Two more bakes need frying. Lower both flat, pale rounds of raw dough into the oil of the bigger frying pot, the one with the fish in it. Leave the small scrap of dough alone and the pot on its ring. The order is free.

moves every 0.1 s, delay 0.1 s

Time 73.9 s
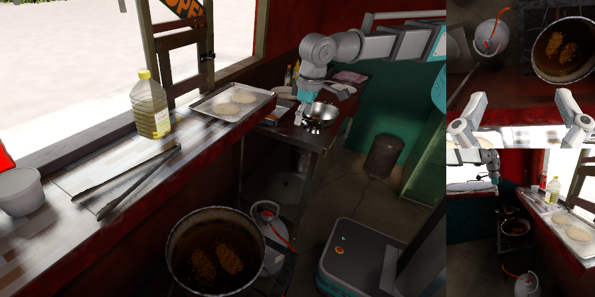C535 R559587415500600500443500418070e583538421

hold
R499500502500502500500
R497500506499505501500
R492500513498510503500
R488499521496516505500
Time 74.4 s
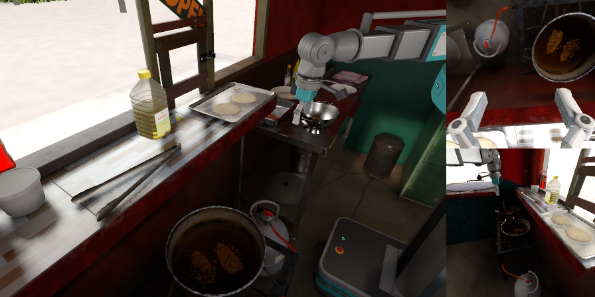C535 R557587418498600499437498423070e582538425

R484499528495521506500
R481499533494526506500
R479498535493527506500
R479497535493527507500
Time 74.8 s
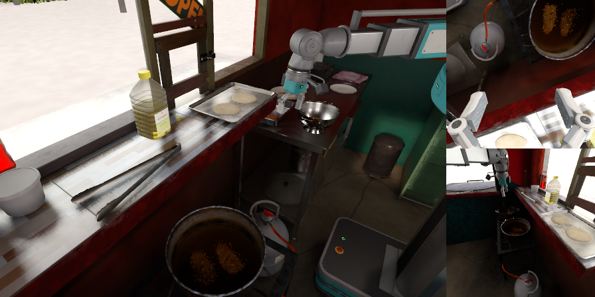C535 R549586431487599492414485451070e580538439

R479497535493528507500
R480496535492527506500
R480496535492527507500
R479495536492527507500
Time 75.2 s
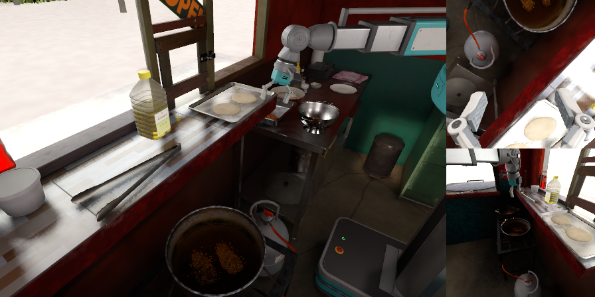C535 R540585447474596488404473493070e578538453

R479494536491526507500
R479494536490526507500
R479493536489527507500
R479493536489526507500
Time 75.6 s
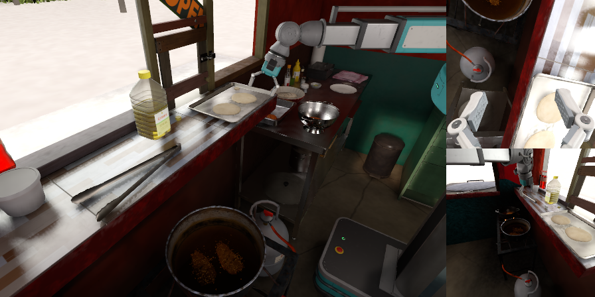C535 R530582463459591488413466536070e575538467

R479492536489525507500
R478492538488526507500
R478491538487525507500
R478491537487525508500
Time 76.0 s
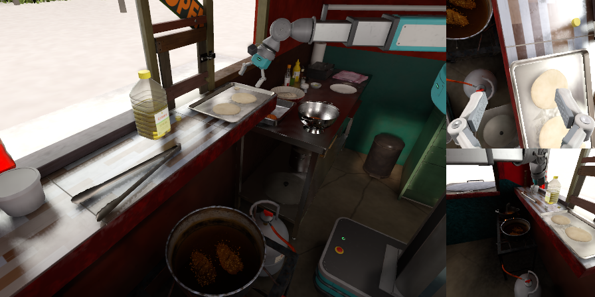C535 R521579479446583490437468571070e572538480

R479490537487524508500
R478489538486524508500
R478488538485523508500
R478488538485523509500
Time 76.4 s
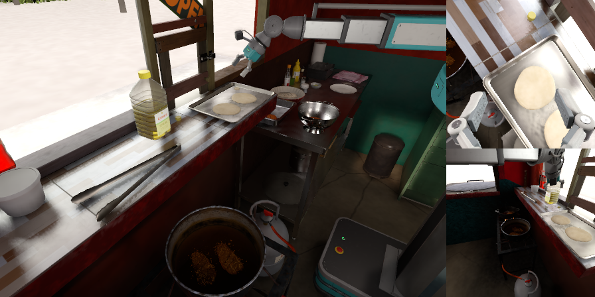C535 R511574496434575494471482594070e568538493

R481490534486520508500
R484491527488516507500
R488493520492512505500
R493495513495508503500
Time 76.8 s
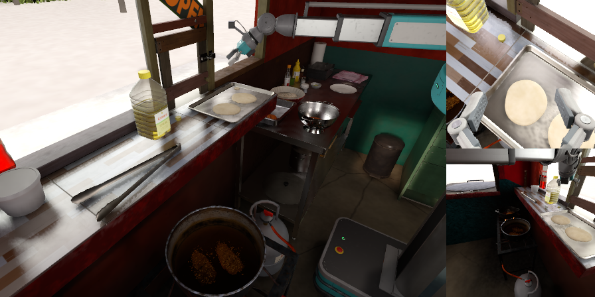C535 R504571509426567499497498600070e564538501

R497497506498504502500
R499499502
R500499500500500500500
R500500500
hold
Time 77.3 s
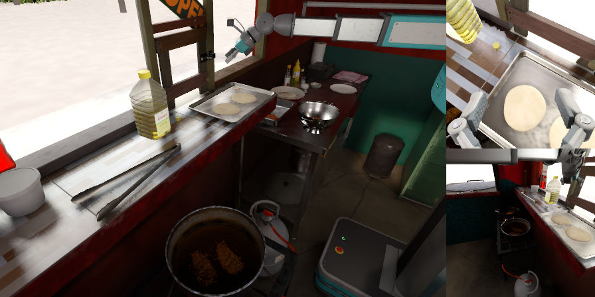C535 R503570510425566500501500600070e564538502

R500501500
R500505500e500506500
R500511500e501512500
R500517500e501517500
R500522500e500520500
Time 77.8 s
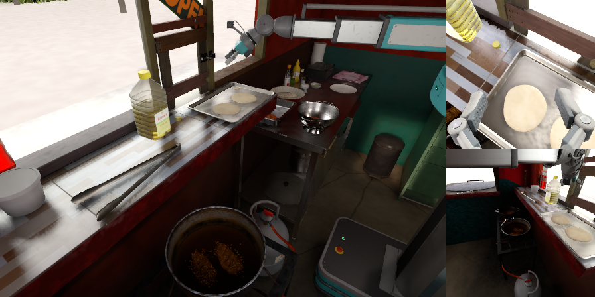C535 R503574510425566500500500600070e564543503

R500526500e499522500
R500529500e498522500
R500526500e499522500
R501526500e500522500
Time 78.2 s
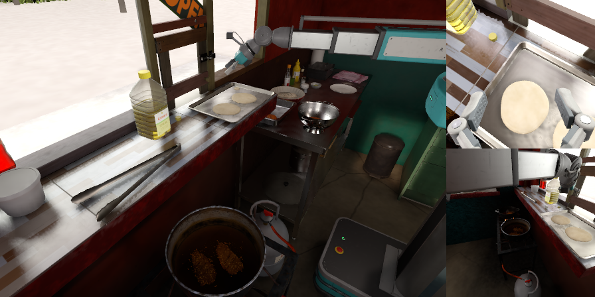C535 R503584510426567500500500600070e563552503

R501525500e500522500
R500526500e499522500
R500525500e499522500
R500525500e500521500
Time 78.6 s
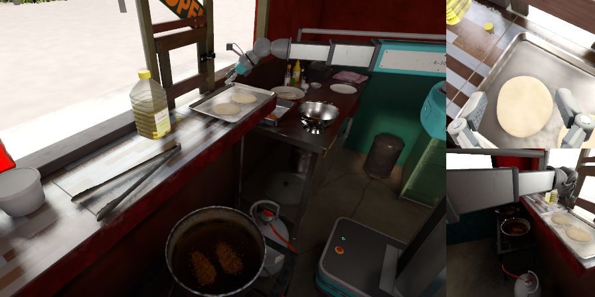C535 R503594510426567500500500600070e563562503

R500526500e500522500
R500525500e500522500
R500525500e501522500
R501525500e500522500
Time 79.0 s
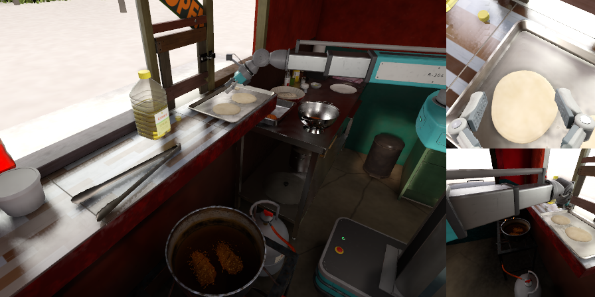C535 R503604510426567500500500600070e563572503

R501525500e500522500
R500525500e500522500
R500523500e500522500
R500519500e502522500
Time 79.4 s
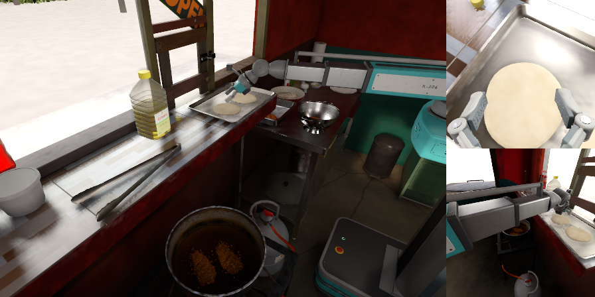C535 R503614510426567500500500600070e563582503

R500513500e502516500
R500506500e501507500
hold
hold
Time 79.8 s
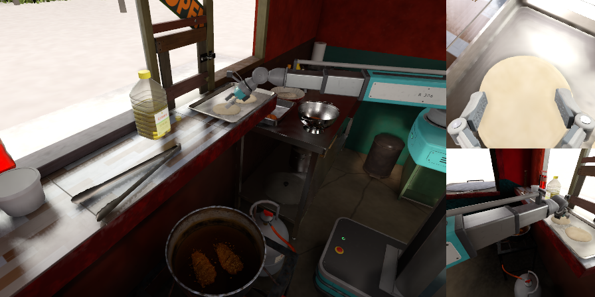C535 R503619510425566500500500600070e564587503

hold
R501504500500500497500
R501508500500500494500
R500511500500500491500
R500513501500500489500
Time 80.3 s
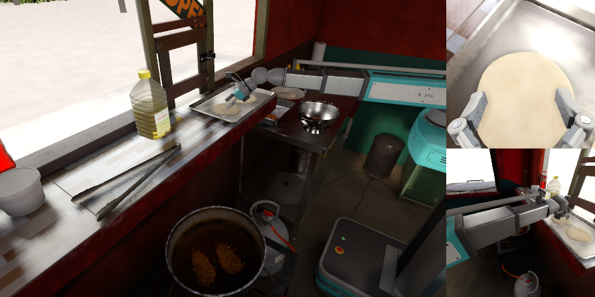C535 R503621510429570500500500600070e561587503

R501510500500500491500
R501506500500500494500
R500504500
R499502500500500499490
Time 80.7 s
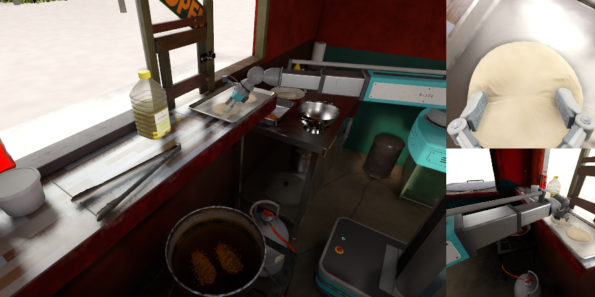C535 R503624510437578500500500600070e558587503

R500501500500500500490
R501500500500500501490
R501500500500500501490
R501500500499500501490
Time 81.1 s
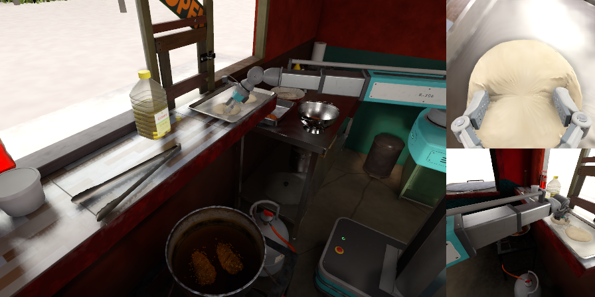C535 R504624511437577501501500600062e559587503

R500500500499500501490
R500500500500500501490
R500500499500500501490
R500500500500500501490
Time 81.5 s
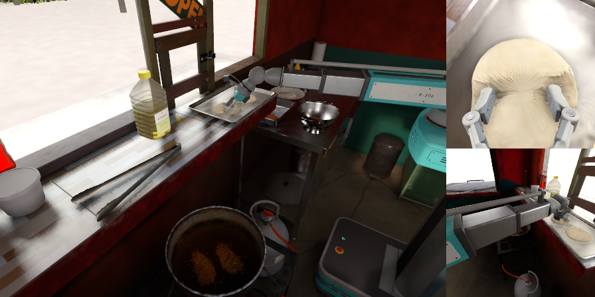C535 R505623510435576501501500600052e560587503

R500500500500500501490
R499500500500500501490
R499500500500500500490
R499501500499500500490
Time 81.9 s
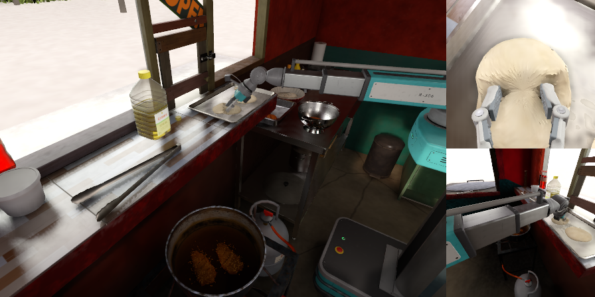C535 R505623510434575501501499600038e561587502

R499501500499500500490
R499501500500500500490
R499501500500500500490
R499501500500499500490
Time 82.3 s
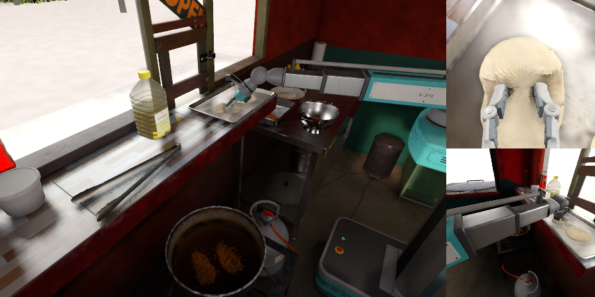C535 R505623510433574501501500600025e562587503

R499501500500499500490
R499501500500500500490
R499501500499500500491
R499501500499500499493
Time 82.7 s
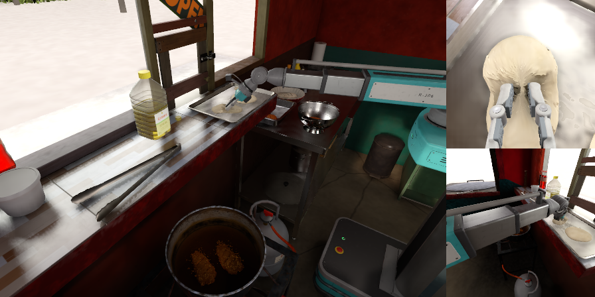C535 R506623510433574501501500600012e562587503

R499501500500500499500
R499501499500500499497
hold
R499501500
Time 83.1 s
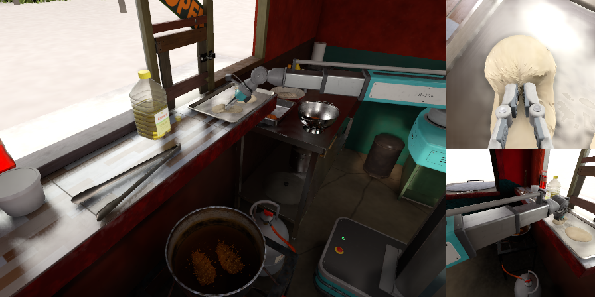C535 R505623510433574501501500600003e562587503

hold
R499500500
R499494500e500494500
R499486500500500500500e500485500
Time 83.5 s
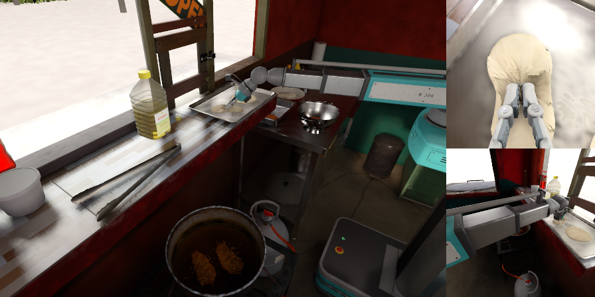C535 R505622510433574500501500600002e562585503

R500478500e501480500
R501475500e501478500
R501477500500500500505e500478500
R500483500e500483500
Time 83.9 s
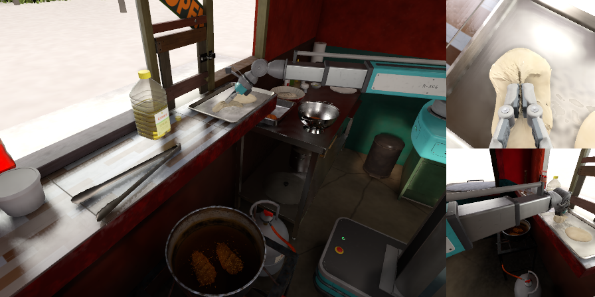C535 R505612510433574500501500600003e562576503

R500492500500500500497
hold
hold
R500499500500500500505
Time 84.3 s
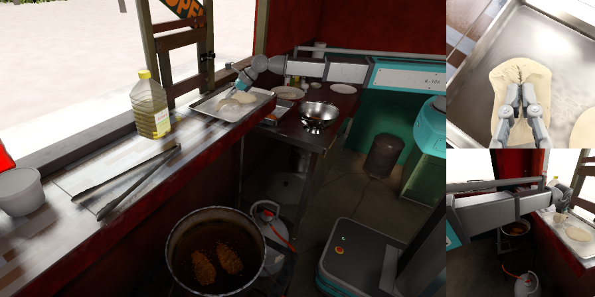C535 R505611510433574500501500600001e562574503

hold
hold
R500500500500500500497
hold
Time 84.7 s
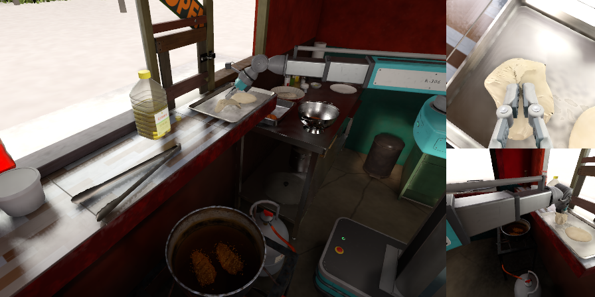C535 R505610510433574501501500600003e562574503

R501500500500500500503
hold
hold
R500500496500499501500
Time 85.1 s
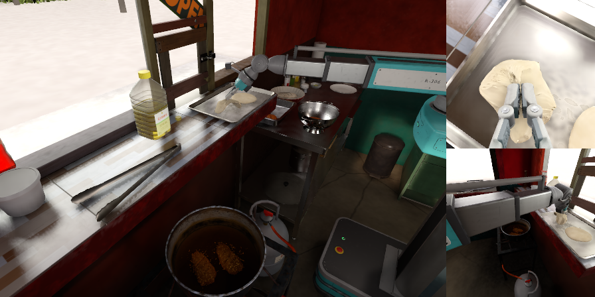C535 R505610510433574501501500600001e562574503

R500499490
R500499491
R500499496500499500500
hold
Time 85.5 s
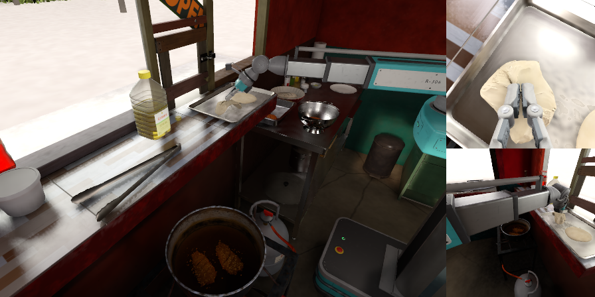C535 R505610508433574500500500600002e562574500

hold
hold
hold
hold
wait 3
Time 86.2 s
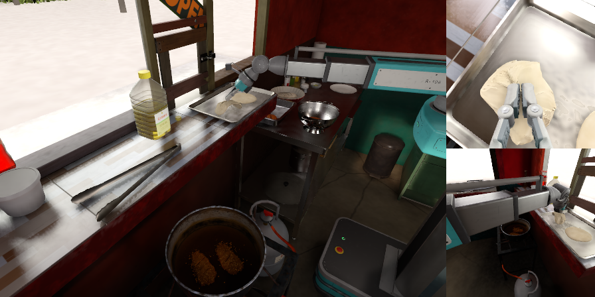C535 R505610508433574500499500600002e562574501

hold
hold
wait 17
R499498499500500501540
R498497499500500502540
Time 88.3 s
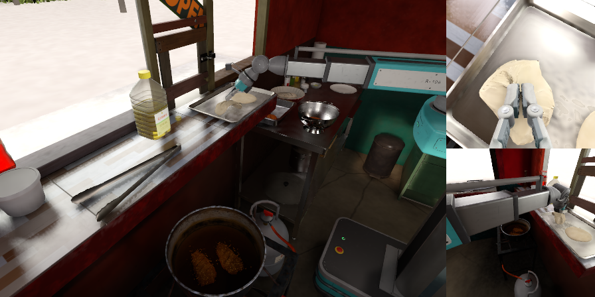C535 R505610507432573500499500600002e562574500

R497495499500500504540
R497494498500500505540
R497494497500500505540
R496493498500499505540
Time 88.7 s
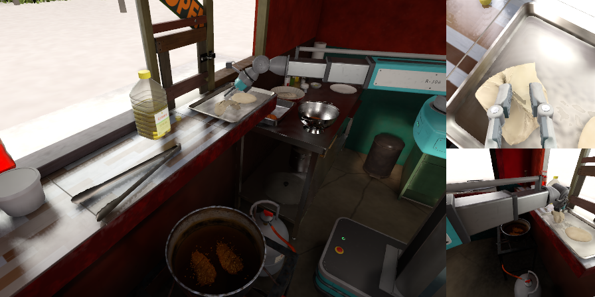C535 R504608507428569500499500600028e563574500

R497494499500499504540
R498496499499500503534
hold
hold
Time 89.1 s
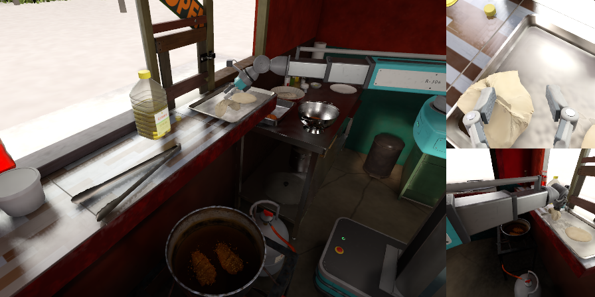C535 R502606506425566499499500600062e563574500

hold
hold
hold
hold
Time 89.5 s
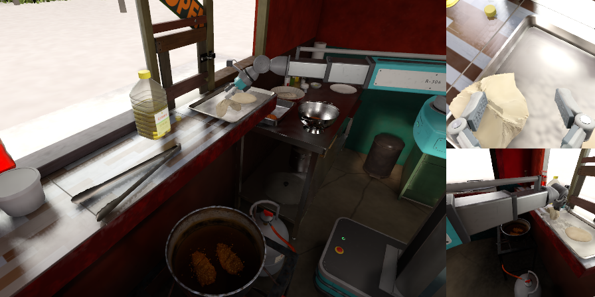C535 R502606506425566499499500600070e563574500

hold
hold
hold
hold
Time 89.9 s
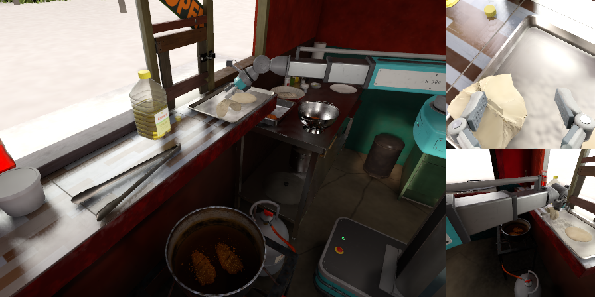C535 R502606506425566499499500600070e563574500

hold
hold
hold
hold
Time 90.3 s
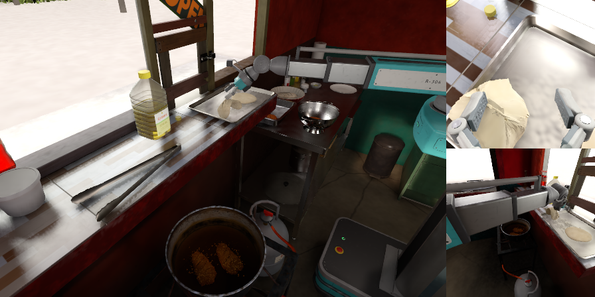C535 R502606506425566499499500600070e564574500

hold
hold
hold
hold
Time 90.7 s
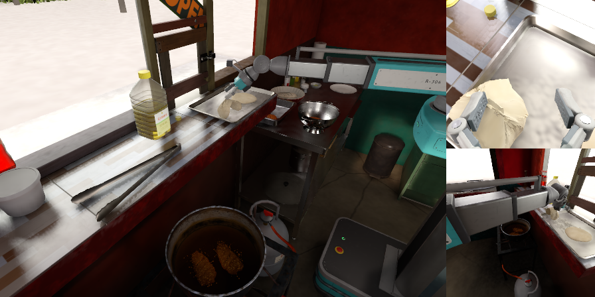C535 R502606506425566499499500600070e564574500

hold
R500500503
R500500507500501500500
R499500511500502500500
